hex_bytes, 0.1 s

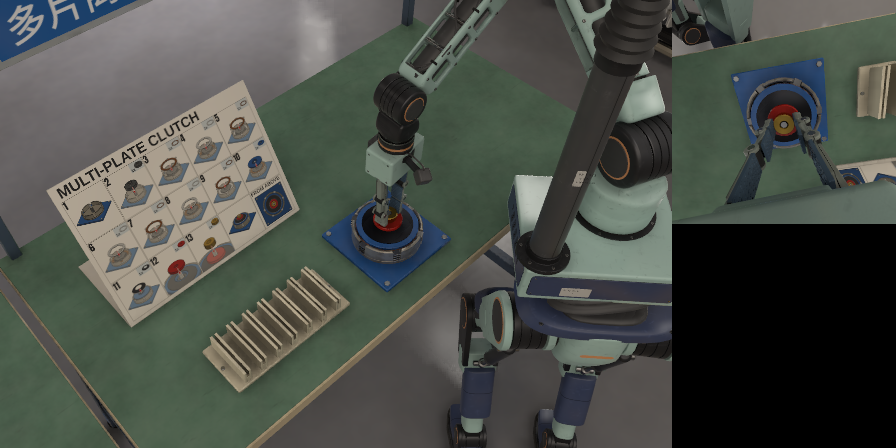R 106 1034 876, 0 100 0, -66 0 -75, 33. Base. Camera 1130, 0 78 63, 100 0 0

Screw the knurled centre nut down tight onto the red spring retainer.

800800800801800A86DB6800800800
